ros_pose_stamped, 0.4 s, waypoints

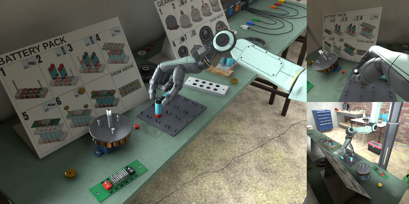R 241 492 75, -54 34 -77, 53 85 0, 15, tips 20 32 149, 21 80 150, 8 52 89, -13 49 79. Base. Camera -537 393 642, 79 12 -60, 14 -99 -1
pose: {position: {x: 0.2408, y: 0.4919, z: 0.0750}, orientation: {x: -0.257, y: -0.904, z: -0.094, w: 0.327}}
gripper: {position: 0.0147}
thumb: {thumb_x: 0.0196, thumb_y: 0.0323, thumb_z: 0.1489}
index: {index_x: 0.0205, index_y: 0.0799, index_z: 0.1500}
middle: {middle_x: 0.0081, middle_y: 0.0523, middle_z: 0.0891}
ring: {ring_x: -0.0134, ring_y: 0.0485, ring_z: 0.0794}
base: {forward: 0.0000, left: 0.0000, turn_left: 0.000}

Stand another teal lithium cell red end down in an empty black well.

pose: {position: {x: 0.2384, y: 0.4915, z: 0.0749}, orientation: {x: -0.257, y: -0.904, z: -0.094, w: 0.327}}
gripper: {position: 0.0111}
thumb: {thumb_x: 0.0196, thumb_y: 0.0363, thumb_z: 0.1489}
index: {index_x: 0.0205, index_y: 0.0769, index_z: 0.1500}
middle: {middle_x: 0.0081, middle_y: 0.0524, middle_z: 0.0894}
ring: {ring_x: -0.0134, ring_y: 0.0489, ring_z: 0.0790}
